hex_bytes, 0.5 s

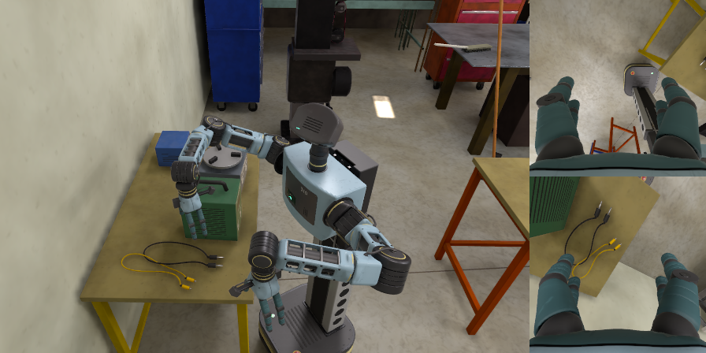R -243 922 890, 0 100 0, 48 0 -88, 112, tips 19 -66 131, 19 66 131, -19 66 131, -19 -66 131. L 2 885 552, 0 100 0, -48 0 88, 112, tips 19 66 131, 19 -66 131, -19 -66 131, -19 66 131. Base. Camera 1268, 0 63 78, 100 -1 0

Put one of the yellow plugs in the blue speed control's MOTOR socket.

8008048008008008000008008008008008008008008008008008008008007FC801800800800000800800800800800800800800800800800800800745860
